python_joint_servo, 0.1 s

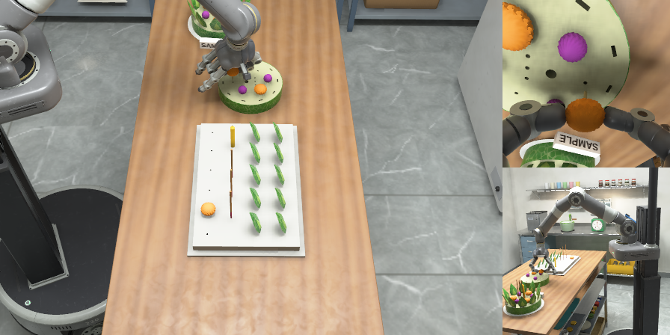R joints -7 51 -28 92 33 67 119, 653 -44 81, 3 33 -94, -100 8 -1, 32, tips 0 -30 157, 30 102 174, 0 25 159, -30 94 176. Torso joints 868. Base. Camera 182 -1234 1293, 25 55 -80, 92 -40 1
arm.servo_j([-0.124, 0.885, -0.496, 1.597, 0.573, 1.171, 2.076])
arm.gripper.move(0.032)
arm.move_thumb(0.000, -0.030, 0.157)
arm.move_index(0.030, 0.102, 0.174)
arm.move_middle(0.000, 0.025, 0.159)
arm.move_ring(-0.030, 0.094, 0.176)
torso.move(0.868)
base.move(0.000, 0.000, 0.000)

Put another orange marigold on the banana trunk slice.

arm.servo_j([-0.119, 0.899, -0.491, 1.598, 0.588, 1.156, 2.069])
arm.gripper.move(0.017)
arm.move_thumb(0.000, -0.025, 0.155)
arm.move_index(0.030, 0.108, 0.170)
arm.move_middle(0.000, 0.017, 0.157)
